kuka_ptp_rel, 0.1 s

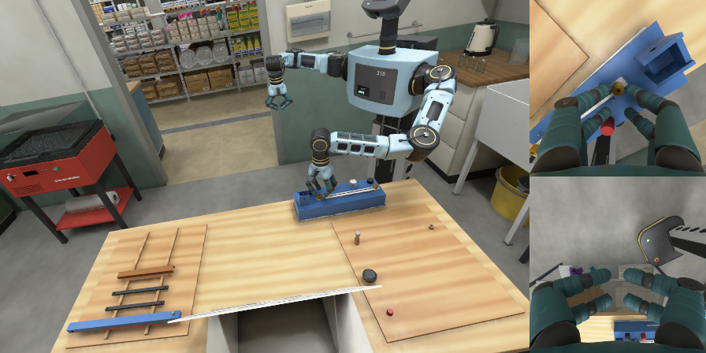R joints 95 87 -81 126 -81 101 70, 362 -341 234, 0 0 -100, -87 50 0, 13, tips 19 -15 109, 19 14 109, -19 15 109, -19 -15 109. L joints 64 23 -63 78 -117 99 -22, 539 117 95, 0 0 -100, 36 -93 0, 20, tips 18 18 131, 19 -18 131, -19 -18 131, -19 18 131. Torso joints 715. Base. Camera 1083 678 770, -39 -70 -60, -81 57 -14

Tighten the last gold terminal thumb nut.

R: GRIP(12.5)
L: PTP_REL {A1 0.58, A2 0.88, A3 -1.04, A4 0.50, A5 1.07, A6 -0.57, A7 -9.78}
L: GRIP(10.8)
L: SET_index({index_x 0.0, index_y 0.0, index_z 0.9})
L: SET_middle({middle_x 0.0, middle_y 1.5, middle_z 0.0})
